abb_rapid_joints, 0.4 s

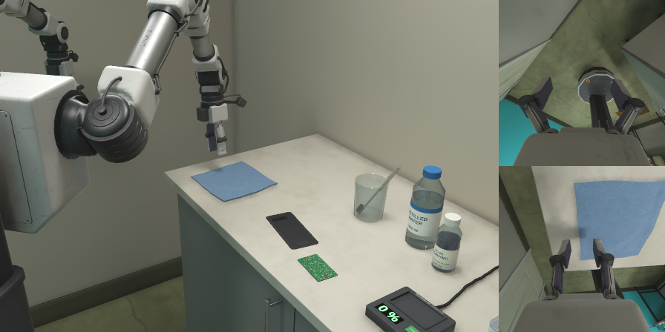R joints 128 3 93 -11 -39 47, 581 -288 71, -6 -8 -99, -66 -75 10, 39. L joints 124 0 68 0 -56 0, 680 248 140, 0 0 -100, 0 -100 0, 96. Torso joints 664. Camera -740 -697 679, 88 21 -43, 23 -97 0
T_ROB_R: MoveAbsJ [127.6,3.3,92.6,-10.6,-38.6,47.4], vmax, fine, tool0;
T_ROB_R: g_MoveTo 39.1;
T_ROB_L: MoveAbsJ [124.1,0.0,68.1,-0.1,-55.8,0.1], vmax, fine, tool0;
T_ROB_L: g_MoveTo 96.0;
Set_torso [663.7];

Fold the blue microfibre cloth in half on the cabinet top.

T_ROB_R: MoveAbsJ [128.0,3.5,92.8,-10.7,-38.9,47.3], vmax, fine, tool0;
T_ROB_L: MoveAbsJ [124.4,-0.1,67.8,-0.1,-56.2,0.2], vmax, fine, tool0;
Set_torso [650.8];
